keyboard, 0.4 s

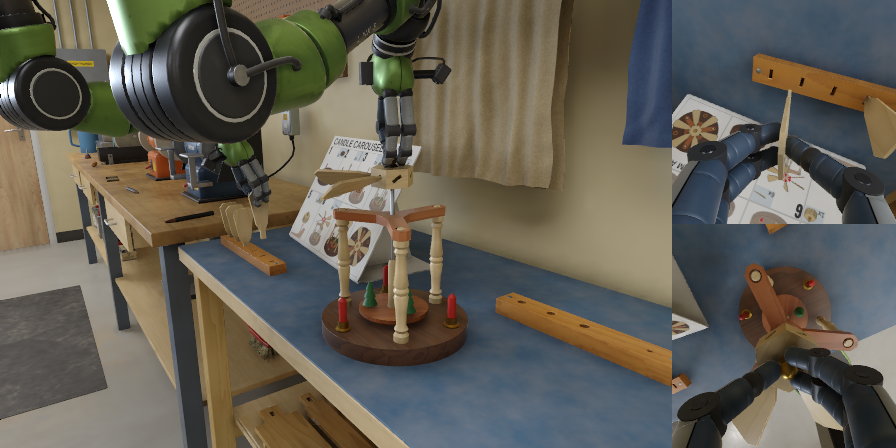R 80 82 732, 0 100 0, 19 0 -98, 4, tips 0 -11 144, 12 9 145, -12 11 146. L -179 206 1075, 36 93 4, -60 20 78, 0, tips 0 8 144, 12 -9 146, -12 -8 146. Base. Camera 361, -1 24 97, 100 3 0

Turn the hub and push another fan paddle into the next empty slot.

R> a1 s1 q15 x4 thumb 0 -1 0 index 0 1 1 middle 0 1 0 L> d27 r14 s42 k14 q6 l7
